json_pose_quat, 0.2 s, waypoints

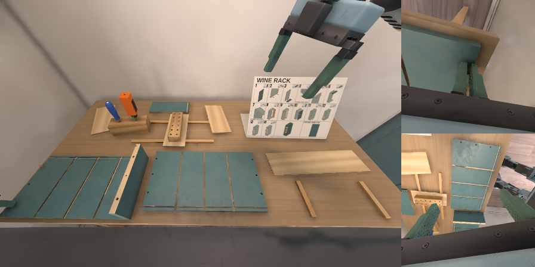R 460 -192 422, -6 17 -98, -94 -35 0, 108. L 297 699 32, 19 0 -98, 0 100 0, 6. Base. Head 0 50. Camera 181 -3 567, 64 0 -77, 0 -100 0
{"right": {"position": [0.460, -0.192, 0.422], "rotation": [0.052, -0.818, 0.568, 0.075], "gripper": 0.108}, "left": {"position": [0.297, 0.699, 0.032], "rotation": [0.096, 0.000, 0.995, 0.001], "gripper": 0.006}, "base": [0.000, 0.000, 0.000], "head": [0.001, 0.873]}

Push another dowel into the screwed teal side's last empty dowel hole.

{"right": {"position": [0.462, -0.189, 0.423], "rotation": [0.051, -0.818, 0.568, 0.074]}, "left": {"position": [0.297, 0.700, 0.018], "rotation": [0.090, 0.001, 0.996, 0.001], "gripper": 0.000}}
